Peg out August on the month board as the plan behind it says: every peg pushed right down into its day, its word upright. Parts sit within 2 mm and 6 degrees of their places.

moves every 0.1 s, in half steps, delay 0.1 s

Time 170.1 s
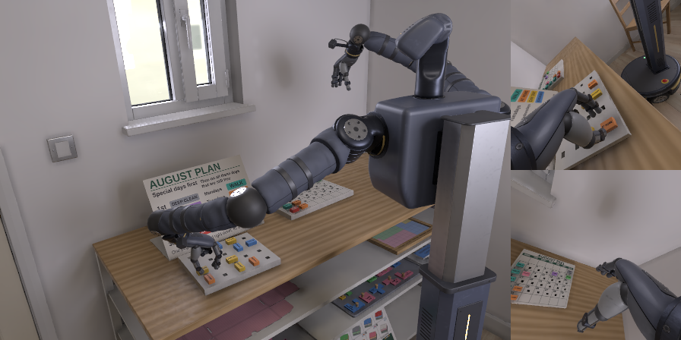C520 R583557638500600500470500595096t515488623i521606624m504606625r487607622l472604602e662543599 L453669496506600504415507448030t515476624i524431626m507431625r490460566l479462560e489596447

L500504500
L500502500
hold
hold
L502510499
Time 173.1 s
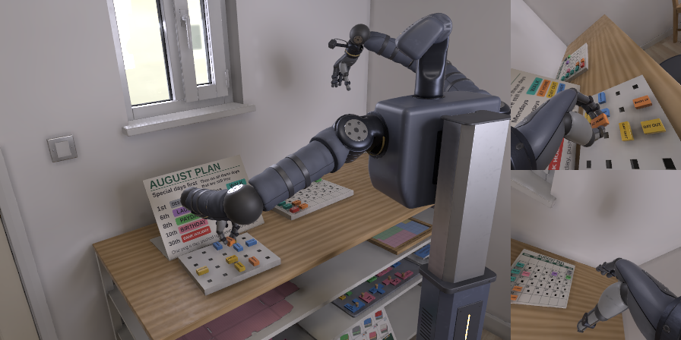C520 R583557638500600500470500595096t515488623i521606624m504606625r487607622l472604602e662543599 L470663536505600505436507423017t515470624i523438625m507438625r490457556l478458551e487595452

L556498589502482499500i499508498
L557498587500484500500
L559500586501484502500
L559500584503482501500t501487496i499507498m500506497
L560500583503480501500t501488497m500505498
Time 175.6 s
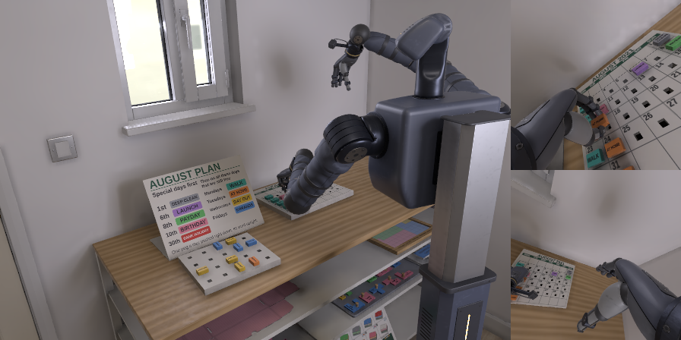C520 R583557638500600500470500595096t515488623i521606624m504606625r487607622l472604602e662543599 L527668634496600506558507419017t515470624i523438625m506438625r490457556l478458551e527632533

L499500498
hold
L499502498
L499510498500502500500
L499516498500504500500
L499518498
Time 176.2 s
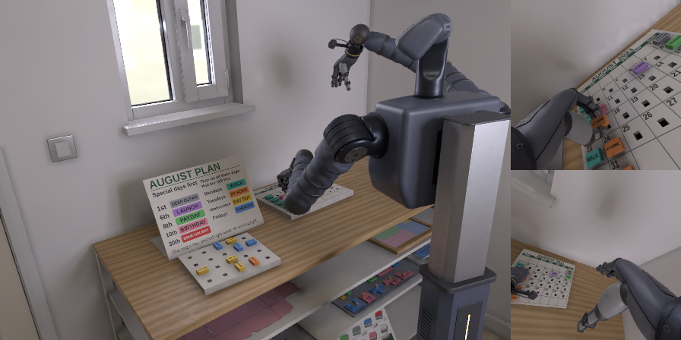C520 R583557638500600500470500595096t515488623i521606624m504606625r487607622l472604602e662543599 L527669634496600506558507419017t515470624i523438625m506438625r490457556l478458551e527633532

L500516500
L500514500t500488497
L500512500
L500508500
hold
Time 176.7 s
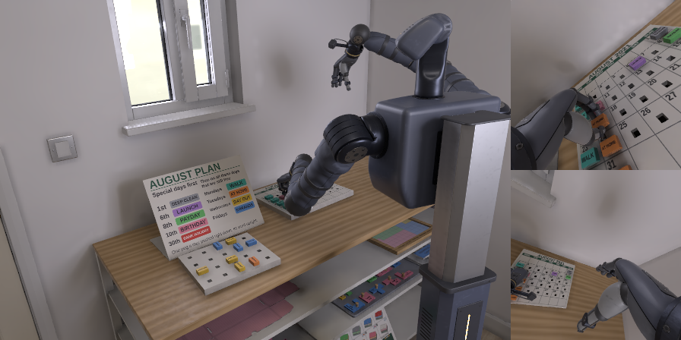C520 R583557638500600500470500595096t515488623i521606624m504606625r487607622l472604602e662543599 L527673634496600506557507418018t515470624i523438625m506438625r490457556l478458551e527634532

hold
hold
L500504500t500489497m500504498
L500510500
L500512500
L499510498
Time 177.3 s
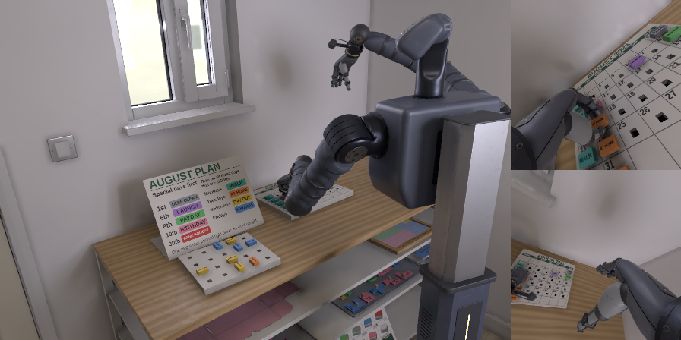C520 R583557638500600500470500595096t515488623i521606624m504606625r487607622l472604602e662543599 L527674634496600506557507418018t515470624i523438625m506437625r490457556l478458551e528634531

L499508498t501488496m500505498
Lt500491498i500504499m500504499
Lt500497500i500502500m500501500
L500502500t500501500i500499500m500499500
L500494500t500502500i499498500m500498500
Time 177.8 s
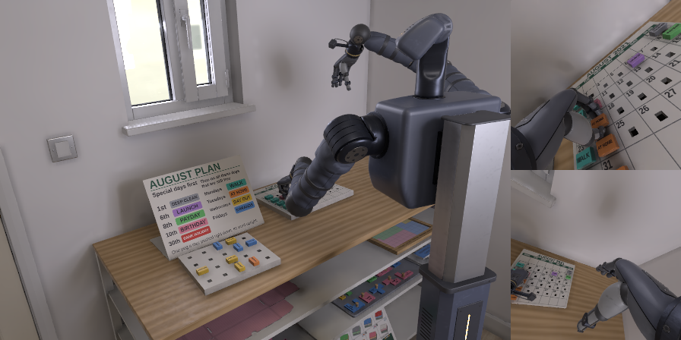C520 R583557638500600500470500595096t515488623i521606624m504606625r487607622l472604602e662543599 L527676634496600506557507418019t515471624i524437626m506436625r490457556l478458551e528634531

L499486498t500503500i500497500m500497500
L498474501t500504500i500496500m500496500
L499466498i500496500m500496500r500501502l500501501
L496462489500496500500r500500504l500500503
L491464473500490500500i500498500r500501504l500501504
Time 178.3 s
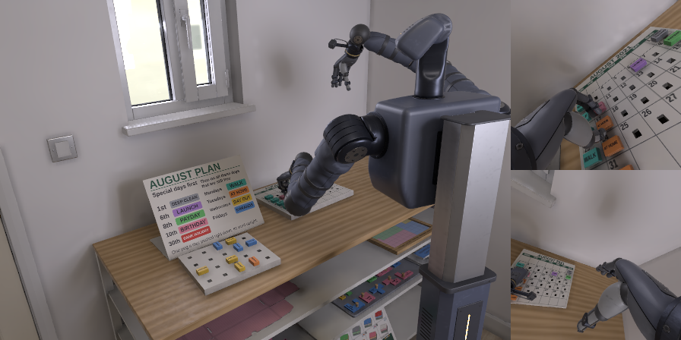C520 R583557638500600500470500595096t515488623i521606624m504606625r487607622l472604602e662543599 L527670634496600506557507418029t514475624i523432626m506432625r490458557l478459552e527633532

L483470453500482500500r500503504l501503504
L474478433500474500500r500502504l501502504
L467488418498468501500r500501505l501501504
L462494409498466501500r500499503
L459498404500464500500r500500502
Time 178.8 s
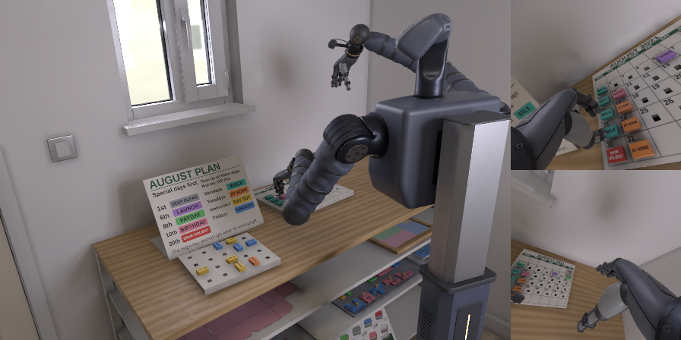C520 R583557638500600500470500595096t515488623i521606624m504606625r487607622l472604602e662543599 L519663615495600505576507435030t514476624i523431626m506431625r490460565l479461559e523639520

L457500405500462500500r500500501e484516438
L457500405498462501500
L457500405498464501500
L457502405498464501500
L457502405498462501500
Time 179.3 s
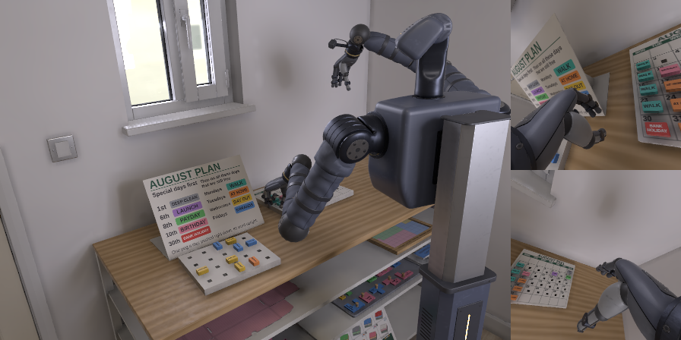C520 R583557638500600500470500595096t515488623i521606624m504606625r487607622l472604602e662543599 L509663591493600504592508461030t514476624i523431626m506431625r490460566l479461559e521642506

L457500405497462499500
L457500405498464501500e492502442
L461502403498464501500e493500439
L462502403498462501500e499500439
L464500402498462501500e504500440
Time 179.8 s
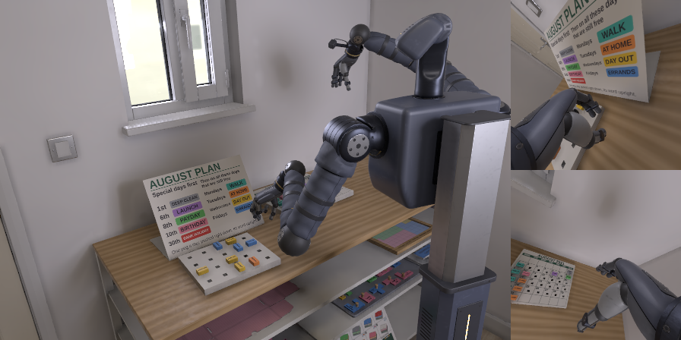C520 R583557638500600500470500595096t515488623i521606624m504606625r487607622l472604602e662543599 L497663563493600501600507498030t514476624i523431626m506431625r490460566l479461559e519644486

L468500401498462501500e512502439
L472502400498464501500e543514444
L476504399498464501500e571522452
L480508397498462501500e576518455
L484512398498464501500e568510455
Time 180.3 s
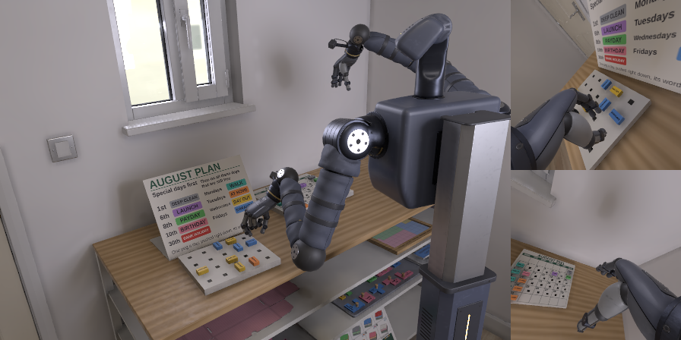C520 R583557638500600500470500595096t515488623i521606624m504606625r487607622l472604602e662543599 L489664536493600498595507532030t514476624i523431626m506431625r490460566l479461559e532647471

L489516407498468501500e570510463
L493520420498472501500e564506471
L497522444500480500500
L499520465500488500500
L501516483498494501500e504496486
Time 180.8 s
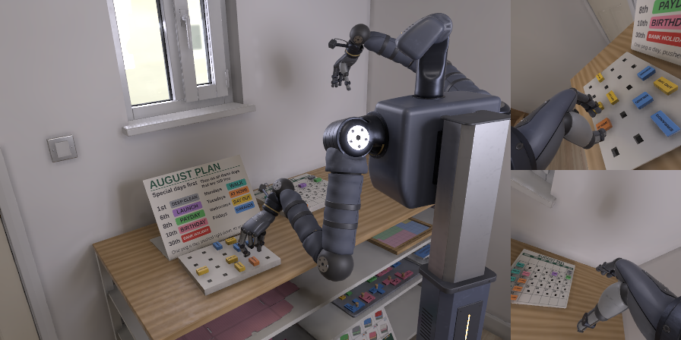C520 R583557638500600500470500595096t515488623i521606624m504606625r487607622l472604602e662543599 L488669517494600497585507551030t514476624i523431626m506431625r490460566l479461559e545648462

L501512496e490496489
Le492498494
L500502500
hold
hold
L500512500
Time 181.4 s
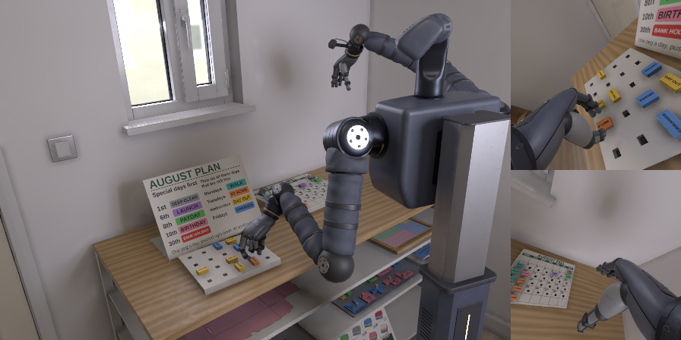C520 R583557638500600500470500595096t515488623i521606624m504606625r487607622l472604602e662543599 L488670517494600496585507552030t514476624i523431626m506431625r490460566l479461559e544647461

L500522500
L500524500
L500520500t501496500i500505500m500504500
L500514500t501495500i500506500m500505500
L500508500i500506500m500505500
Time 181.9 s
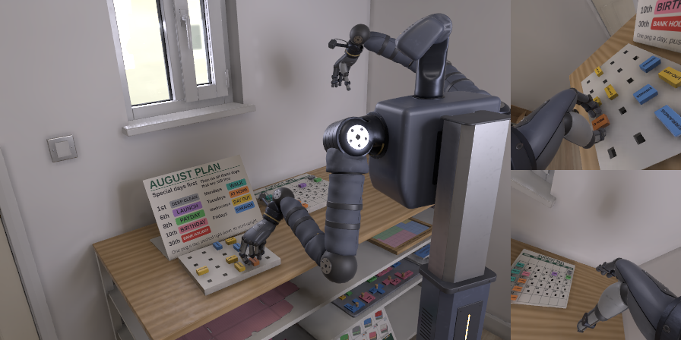C520 R583557638500600500470500595096t515488623i521606624m504606625r487607622l472604602e662543599 L487675517494600496585507552026t515474624i523433626m506433625r490460566l479461559e546647460

Lt500496500m500504500
Lt500495499i500503499m500503499
Lt501484495i499508497m499507497r500500498l500499498
Lt502476491i498512496m499511495r500500497l501500497
L500500500t502480493i499510497m500509496r500500497l501500497
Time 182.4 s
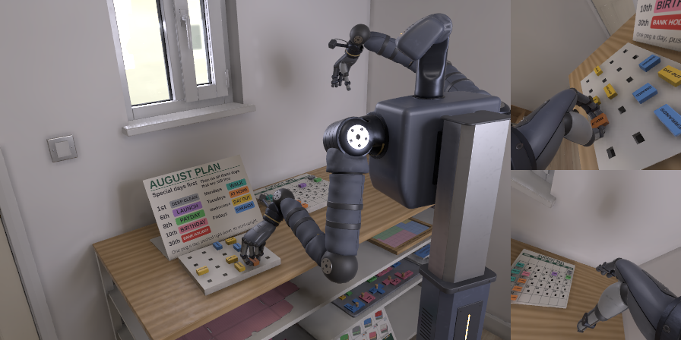C520 R583557638500600500470500595096t515488623i521606624m504606625r487607622l472604602e662543599 L487676517494600496585507552017t515470624i523437625m506437625r490460565l479461558e546647460

L500494500t502481494i499511497m500510496r500500497l501500498
L500486500t502482494m500509496r500500497l500500498
L500476500t502484495i498510497m499509497r500500497l500500498
L501470502t502486495i498508497m499507497r500500497l500500498e485498505
L500464513500504500500t501487497i499507498r500499497l500499498e479500513
